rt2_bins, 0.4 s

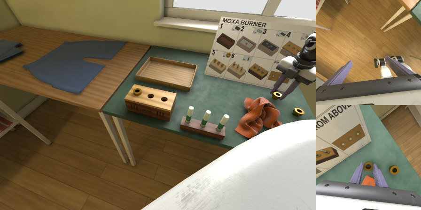R 268 -776 835, -1 -12 -99, -100 7 0, 35. L 399 300 1013, 0 0 -100, 0 -100 0, 128. Base. Head -30 48. Camera 138 -40 1291, 58 -34 -74, -50 -87 0

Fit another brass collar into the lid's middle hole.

0 132 136 189 129 133 128 205 128 128 128 128 128 128 0 128 128 128 128 128
